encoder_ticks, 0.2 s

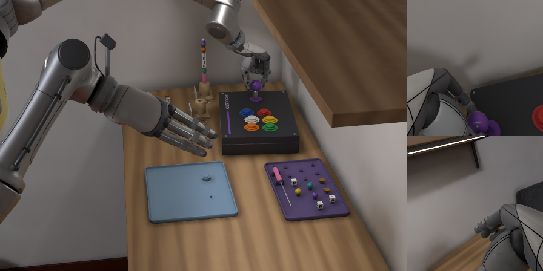R joints 20 77 18 132 -122 88 -72, 534 -350 1123, 60 45 -66, 61 -79 2, 104, tips 9 -10 133, 25 112 135, 7 113 135, -11 113 131. L joints 92 59 -115 64 -95 40 -121, 781 394 868, -1 0 -100, -91 -41 1, 16, tips 15 -29 134, 16 -75 135, 7 -48 69, -11 -45 62. Torso joints 657. Base. Camera 487 -1433 1680, 7 88 -47, 100 -9 -2
2274,2921,2250,3551,665,3045,1224,104,9,-10,133,25,112,135,7,113,135,-11,113,131,3098,2718,742,2779,970,2503,675,16,15,-29,134,16,-75,135,7,-48,69,-11,-45,62,657,0,0,2048

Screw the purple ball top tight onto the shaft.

2273,2921,2250,3551,665,3045,1224,104,9,-10,133,25,112,135,7,113,135,-11,113,131,3026,2767,831,2767,1098,2416,329,1,15,-37,132,17,-65,133,7,-48,69,-11,-46,60,657,0,0,2048
